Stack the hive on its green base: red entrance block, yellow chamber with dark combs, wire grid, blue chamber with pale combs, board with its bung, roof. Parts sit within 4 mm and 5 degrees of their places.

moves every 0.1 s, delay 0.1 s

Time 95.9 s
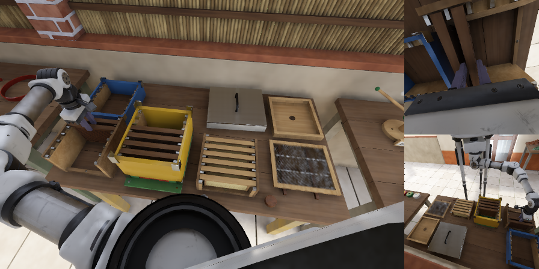C555 R384651362500600500487500401024e407577276 E485554

R500506500
hold
hold
R500500500500500500475
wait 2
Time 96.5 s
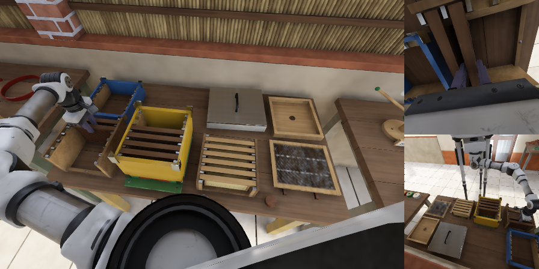C555 R384652362500600500487500401024e407577276 E485554

hold
hold
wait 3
R500493500
R500484500
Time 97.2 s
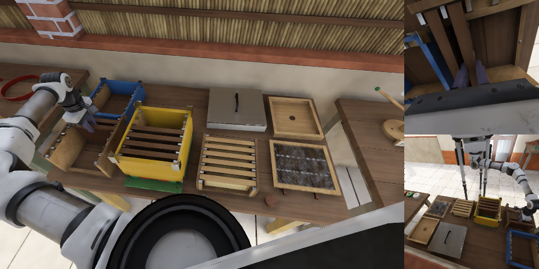C555 R384652362500600500487500401019e407577276 E485554

R500470500
R500458500
R500449500
R501445499
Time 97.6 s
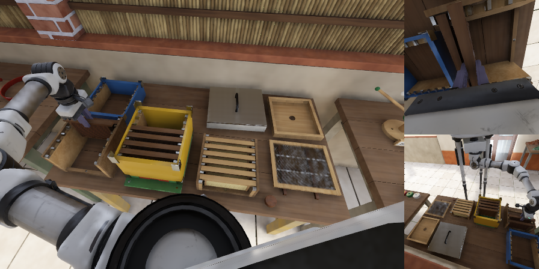C555 R384638362500600500487500401019e407569275 E485554

R502443499
R504443500
R513447499
R524451498
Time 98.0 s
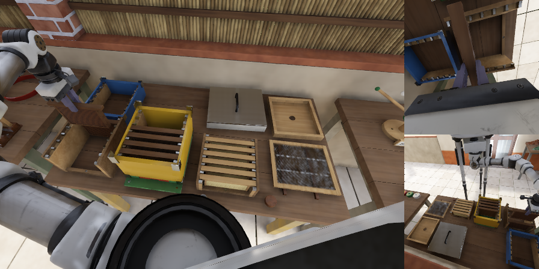C555 R385615362500600500487500401019e409557274 E485554

R535459497
R544468497
R551481497
R554491496
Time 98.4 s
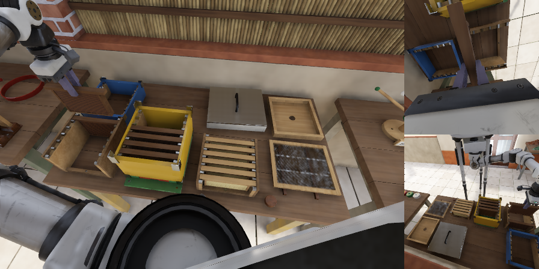C555 R401599361499600500487500401019e410549271 E485554

R556498496
R557500496
R558500497
R557499497
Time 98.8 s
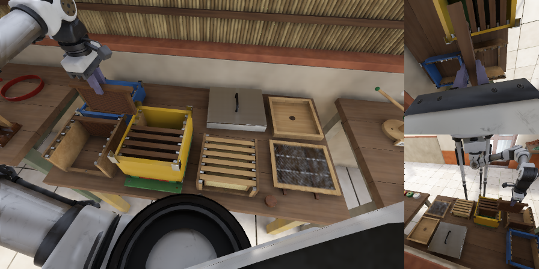C555 R424598359499600500487500401019e411545270 E485554

R557499496
R555500496e503505514
R550502497e502510517
R542505498
